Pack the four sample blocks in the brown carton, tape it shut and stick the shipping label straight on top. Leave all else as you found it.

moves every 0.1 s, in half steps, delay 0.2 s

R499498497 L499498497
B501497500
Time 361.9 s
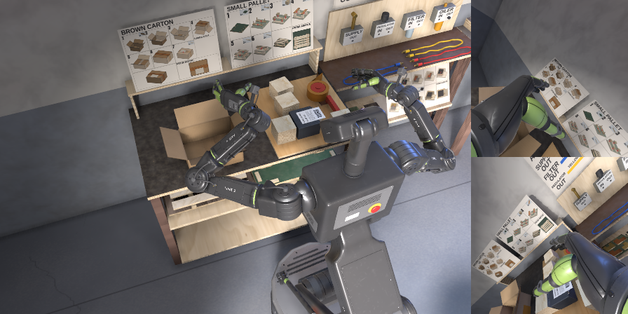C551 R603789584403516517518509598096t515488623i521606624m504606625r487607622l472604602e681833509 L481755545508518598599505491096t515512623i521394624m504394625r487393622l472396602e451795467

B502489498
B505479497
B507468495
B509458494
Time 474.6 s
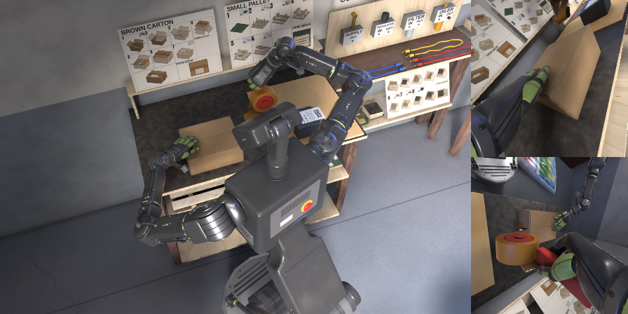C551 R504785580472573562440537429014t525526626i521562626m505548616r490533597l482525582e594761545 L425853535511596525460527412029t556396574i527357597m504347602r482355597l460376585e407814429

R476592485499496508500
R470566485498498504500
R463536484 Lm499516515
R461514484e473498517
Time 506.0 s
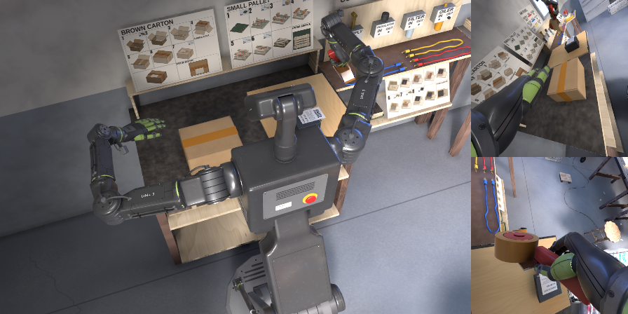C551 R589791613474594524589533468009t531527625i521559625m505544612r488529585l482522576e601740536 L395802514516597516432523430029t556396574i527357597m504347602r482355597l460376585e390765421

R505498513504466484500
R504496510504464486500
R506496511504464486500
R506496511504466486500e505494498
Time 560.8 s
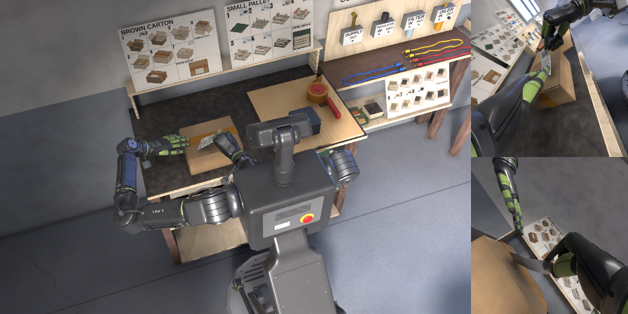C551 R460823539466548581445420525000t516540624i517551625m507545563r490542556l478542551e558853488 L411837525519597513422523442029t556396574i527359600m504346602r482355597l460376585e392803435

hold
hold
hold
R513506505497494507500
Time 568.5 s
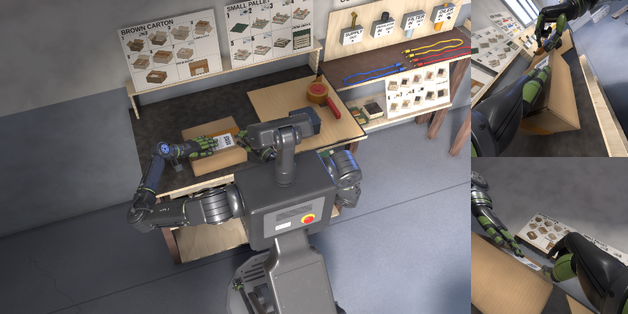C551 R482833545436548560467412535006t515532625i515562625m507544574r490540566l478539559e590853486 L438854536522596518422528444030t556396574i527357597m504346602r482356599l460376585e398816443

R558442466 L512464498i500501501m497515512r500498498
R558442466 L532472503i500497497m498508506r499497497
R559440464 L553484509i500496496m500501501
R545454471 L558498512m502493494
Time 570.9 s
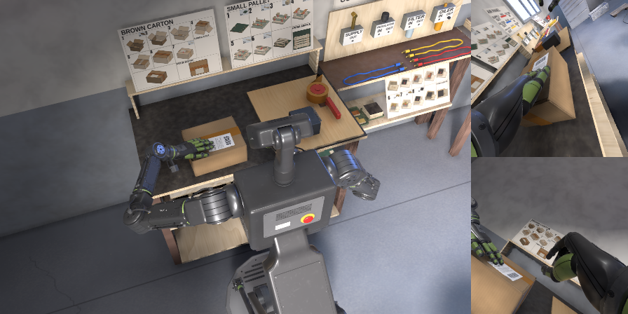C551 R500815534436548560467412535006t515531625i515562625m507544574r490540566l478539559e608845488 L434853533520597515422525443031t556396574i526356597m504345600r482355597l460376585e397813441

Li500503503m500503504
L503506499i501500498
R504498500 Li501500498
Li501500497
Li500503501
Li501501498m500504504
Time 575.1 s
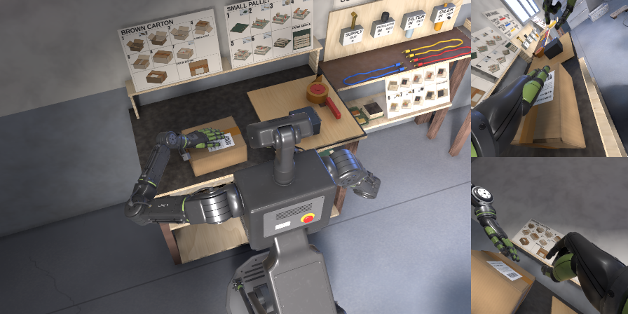C551 R500815535436548560467413535006t515531625i515562625m507544574r490540566l478539559e608844489 L448842536518597513422523442030t556396574i526357597m504347602r482355597l460376585e397811448

L510528502
L504524500
L501522498
L500520500m500499499
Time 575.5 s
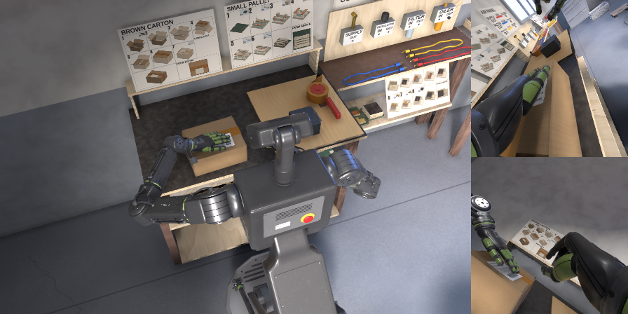C551 R500815534436548560467412535006t515531625i515562625m507544574r490540566l478539559e608844489 L452850538518597514422523442030t556396574i526357597m504347602r482355597l460376585e399815449

L503522499i500499499m500500499
L503518499
Li501501501m500502502
Lm500503504
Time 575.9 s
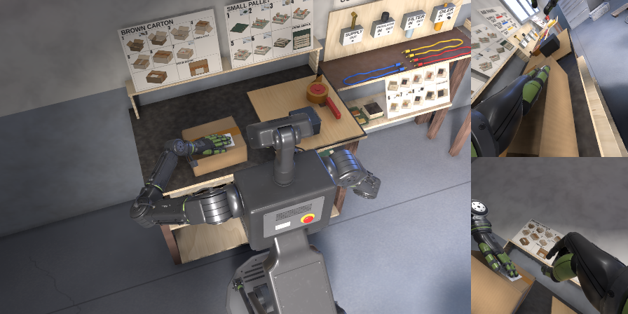C551 R500815534436548560467412535006t515531625i515562625m507544574r490540566l478539559e608844489 L452853538519597515422525443032t556396574i527354594m505343598r482354596l460376585e400817448

Lm500506507r500502503
R502500501 L501510498i500503503m499506508r500503504
Li500504504m499505506
Re504490486 Li500505505m499506507e502488505
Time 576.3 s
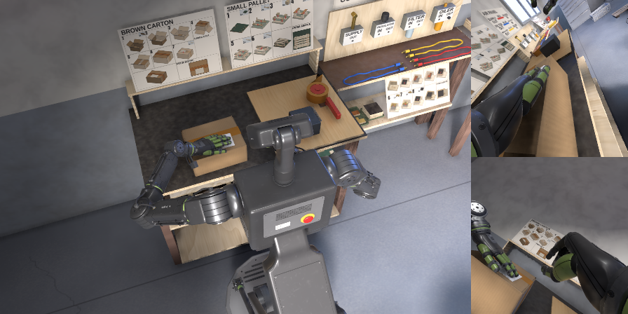C551 R500815534436548560467412535006t515531625i515562625m507544574r490540566l478539559e608844489 L452854538520597516422526443033t556396574i527354593m505343597r482353595l460376585e400817448

Re504482476 Li500504504m499507508e505480504
Re505476467 L501512498i500504504r500503504e507478505
R500502500e505474467 Li500506506m499507508e509478504
Re504472465 Li500506507r501504504e509476504
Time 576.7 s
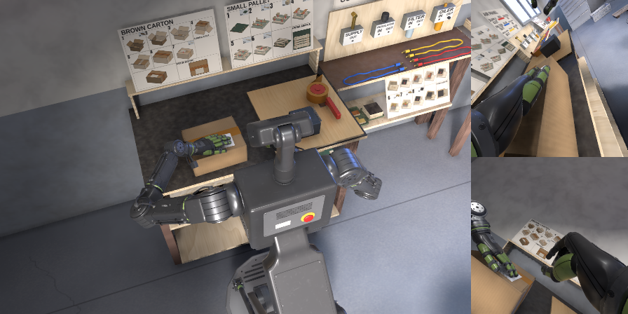C551 R500814534436548560467412535006t515531625i515562625m507544574r490540566l478539559e609842487 L452854538520597516422526443031t556396574i527356595m504344599r482354596l460376585e401815448

Re502472464 Lm499508509r501505505e509476504
R501500503e499474467 L499514497i500505506e508478506
Re498478473 Lm499508509r500503503e508482506
Re498484480 L497514497r500502502e507486505
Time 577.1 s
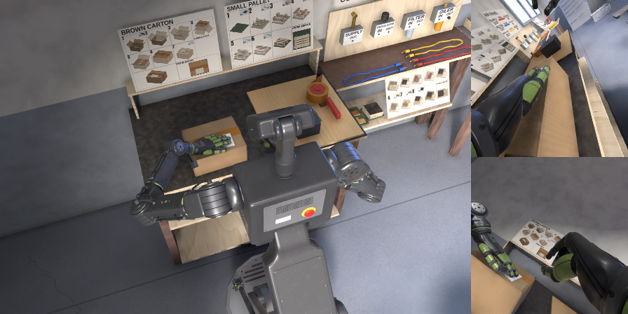C551 R500815534436548560467412535006t515531625i515562625m507544574r490540566l478539559e609837480 L453853538521596517422527443030t556396574i527357596m504345600r482355598l460376585e402810447

R500498500 Li500504505e504490506
Lm499508508
Li500503504
Lr500502502
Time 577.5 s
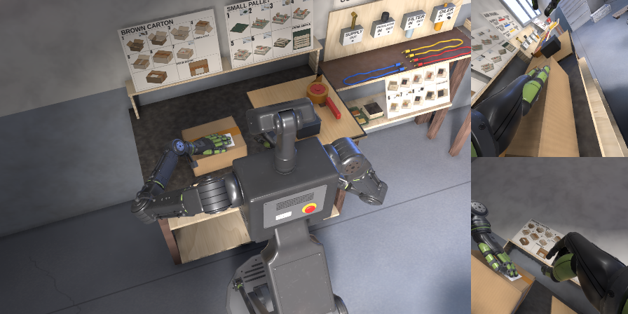C551 R500815534436548560466412535006t515531625i515562625m507544574r490540566l478539559e609833475 L453853538521596517422527443030t556396574i527357597m505346601r482356598l460376585e404807447

Lm499509509
Lr500501502
R501496503t500489500i500511500 L498504495490500509500i499503503
R499488502t500477500i500523500 L494486493486498512500
R499482502i500521500 L488468493486498512500m499509509
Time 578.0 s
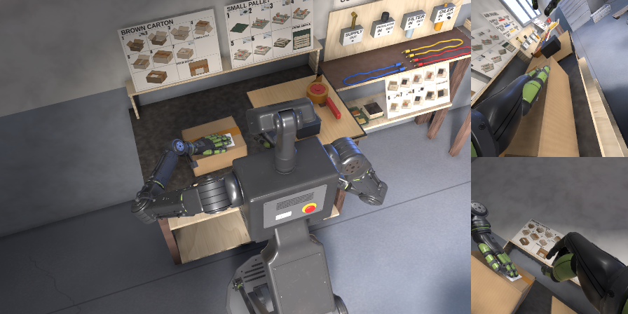C551 R500815534436548560466412535007t515531625i515562625m507544574r490540566l478539559e609833475 L453853538521596517422527443030t556396574i527356597m504346601r482355598l460376585e404808447

R500482500 L484452491m500508509r500499498
R501484498 L471444486i500499498m500504505r500498497
Rt500498500 L446444475i501498497m501496496r500499498
L424448465m501494494
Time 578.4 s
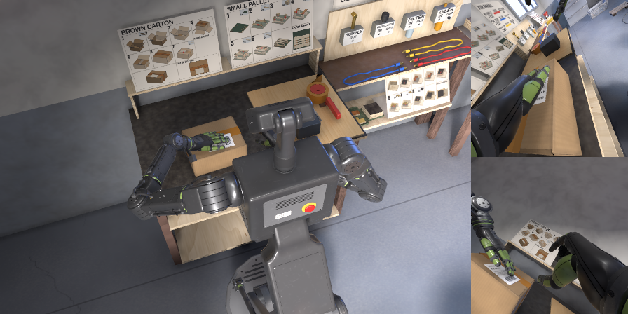C551 R500812535436548560466413535040t515509625i515585625m507544574r490540566l478539559e609832478 L450846537516598511421519441024t556396574i526359600m504354610r482356599l460376585e401803448

L412450461i500498499m500494493
L408452461m500496496
L410452462
L410452462i500500499m500499499
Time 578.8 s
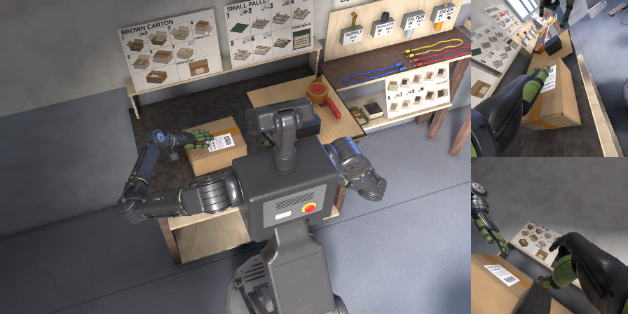C551 R500811535436548560466413535042t515508625i515585625m507544574r490540566l478539559e609832479 L432835530516598511422519441029t556396574i527356596m504348604r482355598l460376585e396796440

L410452462i500499498
L410452462i501500500
L410452462i500500501e489464480
L427462467
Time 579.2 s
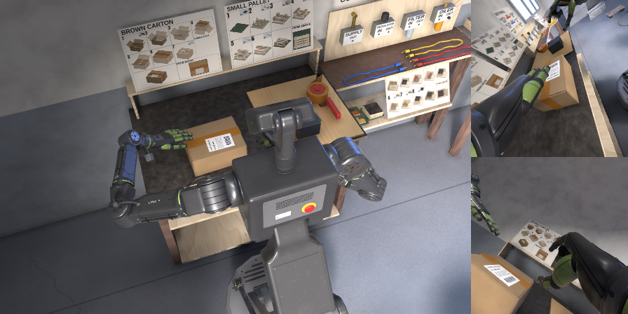C551 R500811535436548560466413535042t515508625i515585625m506544574r490540566l478539559e609832479 L415826522516598511422519441030t556396574i527356596m504347602r482355597l460376585e392788432

L464478482
hold
hold
hold
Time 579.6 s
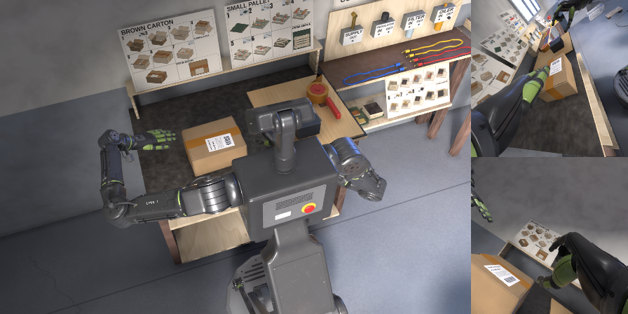C551 R500811535436548560466413535042t515508625i515585625m506544574r490540566l478539559e609832479 L400819516516598511422519441030t556396574i527356597m504346602r482355597l460376585e390783429

L503498499500502500500
hold
R501498498
hold
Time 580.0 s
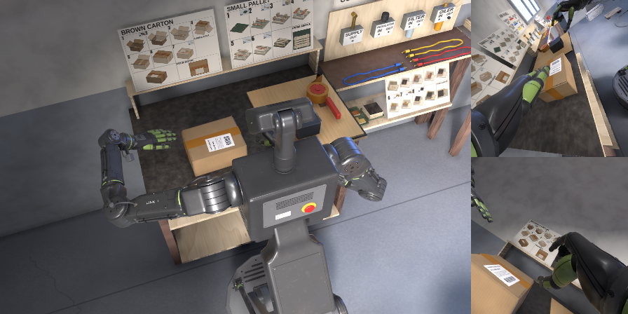C551 R500811535436548560466413535042t515508625i515585625m506544574r490540566l478539559e609832479 L400819516516598510421519441030t556396574i527356597m504346602r482355597l460376585e390783429

hold
hold
hold
hold
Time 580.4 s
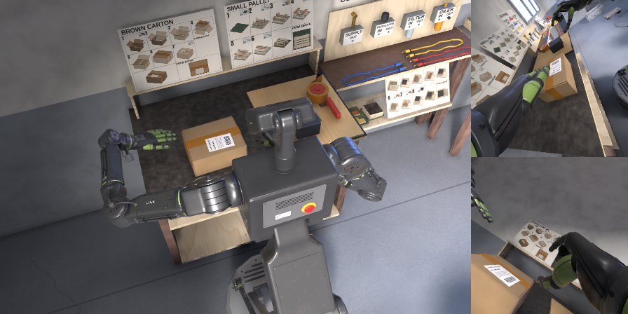C551 R500811535436548560466413535042t515508625i515585625m506544574r490540566l478539559e609832479 L400819516516598510421519442030t556396574i527356597m504346602r482355597l460376585e390783429

hold
hold
hold
hold
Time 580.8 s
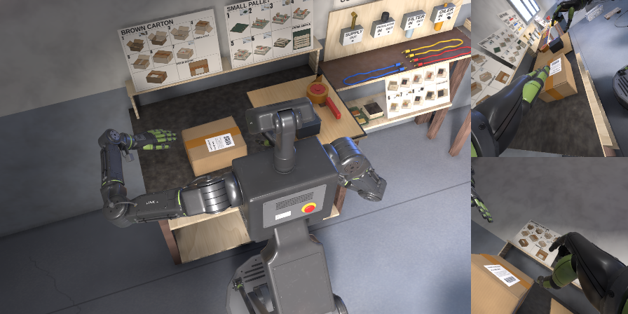C551 R500811535436548560466413535042t515508625i515585625m506544574r490540566l478539559e609832479 L400819516516598510421519442030t556396574i527356597m504346602r482355597l460376585e390783429

done
